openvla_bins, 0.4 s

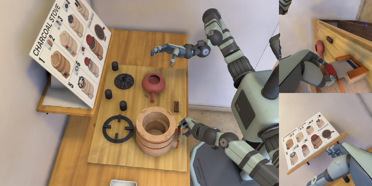R 96 -150 1119, -65 61 -46, -76 -59 29, 81, tips 13 -10 103, 18 89 104, 3 90 105, -11 90 102. L 176 165 1149, -62 44 65, -8 79 -61, 16, tips 13 -20 104, 13 -59 105, 5 -38 53, -9 -36 47. Base. Camera 1128, 0 -60 -80

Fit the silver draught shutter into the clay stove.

128 128 128 128 128 128 255 128 128 128 128 128 128 128 128 128 128 128 128 128 133 134 128 128 128 2 128 128 128 128 128 128 128 128 128 128 128 128 128 128 128
